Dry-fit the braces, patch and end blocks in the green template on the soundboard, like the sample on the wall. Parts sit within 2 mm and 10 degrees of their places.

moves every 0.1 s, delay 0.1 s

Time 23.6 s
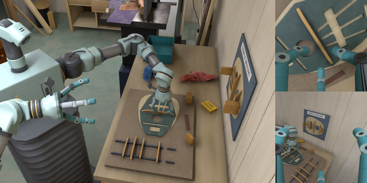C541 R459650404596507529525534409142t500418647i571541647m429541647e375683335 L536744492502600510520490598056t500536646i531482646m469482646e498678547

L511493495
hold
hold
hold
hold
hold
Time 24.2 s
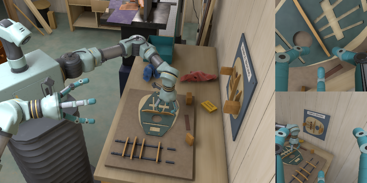C541 R459650404596507529525534409142t500418647i571541647m429541647e375683335 L539743491502600510520490598056t500536647i531482646m469482647e499678545

Lt500502501i502499501m498499501
Lt500513503i511493503m489493503
Lt500530504i525485504m474485504
Lt500537500i534481500m469482500
Lt500532498i530483497m470483497
Lt500518497
Lt500510497
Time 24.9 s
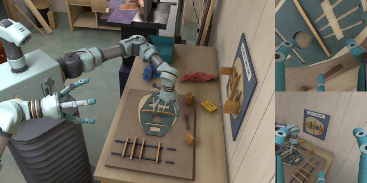C541 R459650404596507529525534409142t500418647i571541647m429541647e375683335 L539743491502600510520490598137t500577649i566462648m434462649e499678545

hold
hold
L502499499500502500500t500487500i493504500m507504500
L506499498500505500500i490506500m510506500e505497493
L509500496499510501500t500488500i490505499
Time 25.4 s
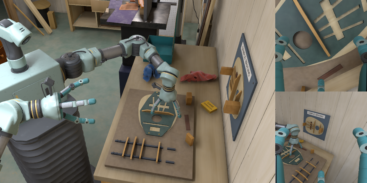C541 R459650404596507529525534409142t500418647i571541647m429541647e375683335 L539743491502600510520490597138t500576647i567462647m433461648e499678544

L511500495499515501500t500493499i491505499m508505499
L512501494499520502500t500495500i491505500m508505500
L514502493499525502500t500495500i490506500m509505499
L516502493499530502500t500495500i489506500m509505500
L518503493498534503500t500493500i490506500m509505500
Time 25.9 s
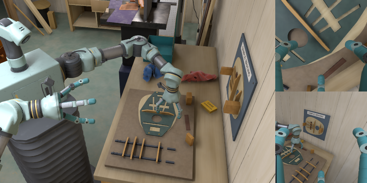C541 R459650404596507529525534409142t500418647i571541647m429541647e375683335 L545744488502600508548493588105t500563647i550471647m448470647e502678540

L519504492498537503500t500493500i490506500m510506500
L519505492498538502500t500492500i490506498m510506500
L519506492498538502500t500492500i490506495m510506498
L519506492498539501500t500492500i490506491m510506493
L520507492498539501500t500492500i489506488m510506490e510499480
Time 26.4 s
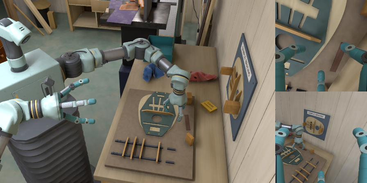C541 R459650404596507529525534409142t500418647i571541647m429541647e375683335 L553747485501600504585497553073t500551647i535480642m463479645e505679534

L519507492498538501500t500489496i496502494m510505488
L519507493498535501500t500488492i496502494m504502494
L518507493498532500500t500488489m503502495
L516509493498527500500t500490491i499501499m501500499
L514510494499522500500t500495499i496502498m505503497
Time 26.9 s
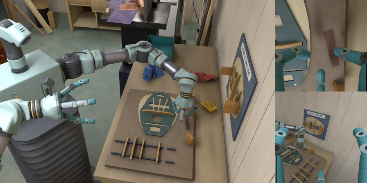C541 R459650404596507529525534409142t500418647i571541647m429541647e375683335 L561750482500600501599500511050t500535638i527484633m472484634e508679526

L510511495499515500500t500503503i500501500m501500499
L507511497499509500500t500501500i500500499
L503508498t500499497i501500500m499500500
L501504500500502499500t500497497i497502499m503502499
Lt500498496i501499500m499500500
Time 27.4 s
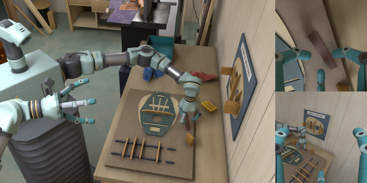C541 R459650404596507529525534409142t500418647i571541647m429541647e375683335 L565755480500600500600500494047t500533635i527485632m474485632e509681522

L498498500t500499498
Lm498499501
hold
L498501500
L498508500500499501500
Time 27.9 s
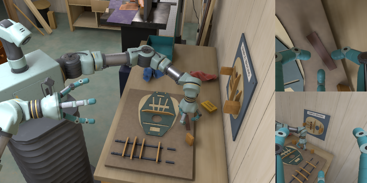C541 R459650404596507529525534409142t500418647i571541647m429541647e375683335 L565756480501600500600499493047t500532633i528484632m473485633e509681522

L498512500
L498514500
L499510500
hold
L498501500
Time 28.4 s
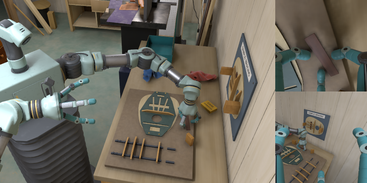C541 R459650404596507529525534409142t500418647i571541647m429541647e375683335 L565760480499600500600501494047t500531633i528484632m473484632e509683521

hold
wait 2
Lt500493500i493504501m507504501
L498500501t500489500i490506500m510506500
Lt500489500i490506500m510506500
Lt500499499i499501499m501501499
